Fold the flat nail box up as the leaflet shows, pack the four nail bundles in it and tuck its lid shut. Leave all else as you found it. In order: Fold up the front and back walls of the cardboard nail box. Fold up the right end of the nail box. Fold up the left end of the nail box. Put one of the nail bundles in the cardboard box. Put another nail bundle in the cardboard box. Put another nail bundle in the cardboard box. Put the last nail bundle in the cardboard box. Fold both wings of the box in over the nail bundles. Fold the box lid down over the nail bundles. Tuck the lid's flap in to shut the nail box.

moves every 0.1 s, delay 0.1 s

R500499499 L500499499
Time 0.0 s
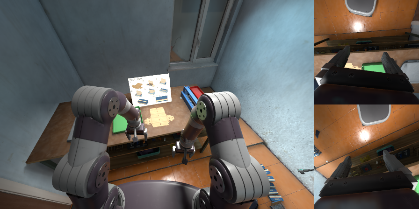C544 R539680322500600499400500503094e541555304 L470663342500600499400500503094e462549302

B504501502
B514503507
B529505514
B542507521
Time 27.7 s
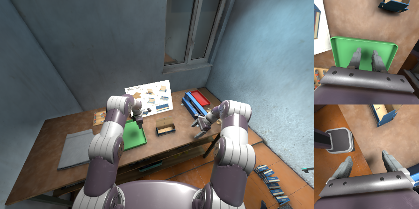C544 R569684367457590499497500600088e576581323 L466688384501600500529500404033e461583333

L485499499500496501500 B495507479
L485499498500496500500 B494507479
L485499498500495500500 B494507477
L485499497500495500500 B494507477
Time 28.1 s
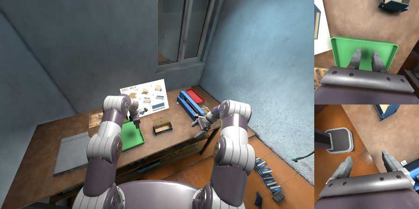C544 R569684367457590499497500600088e576581323 L459688384500600500534500406033e457582333

L485499498500496500500 B494507477
L484499498500496500500 B494507477
L484499497500495500500 B494507477
L484499497501495500500 B494508476
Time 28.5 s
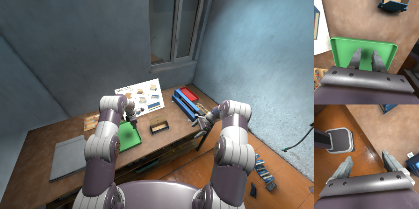C544 R569684367457590499497500600088e576581322 L452688383500600500541500409033e453582333

L484499496501495500500 B494508476
L483499496500495500500 B494508475
L483500495500495500500 B494507475
L484500496500495500500 B494508475
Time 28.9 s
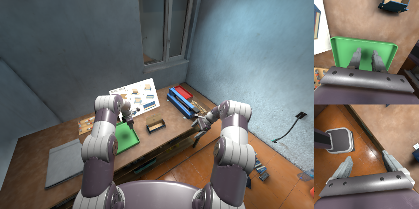C544 R570684367457590499497500600088e576581322 L446688382500600500548500412033e449581332

L484499495500495500500 B494508475
L483498495500495500500 B493508475
L483499494500495500500 B493508475
L483499494500495501500 B493508474
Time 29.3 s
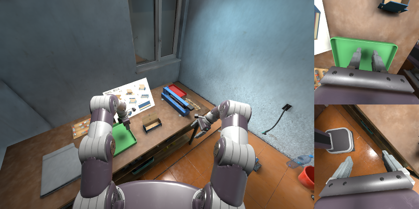C544 R570684367457590499497500600088e576581322 L439688380501600500554500416033e445580331

L483499494500495501500 B494508473
L484499494500495500500 B494508474
L484500493500495500500 B493508474
L483500493500495500500 B493508473
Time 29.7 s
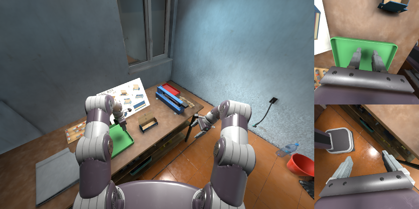C544 R569684367457590499497500600088e576581323 L433688378500600500560500420033e441580330

L483499492500494500500 B493509473
L484498492500494500500 B493509474
L484499491500495500500 B493508473
L484499491500495500500 B493508474
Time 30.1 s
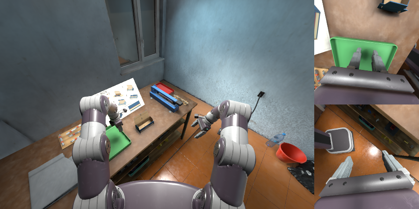C544 R569684367457590499497500600088e576581323 L426688376500600500566500425033e437579329

L484499491500495500500 B493509473
L484499491500495500500 B493508473
L484499491500495500500 B494508473
L485499491500495501500 B494508474
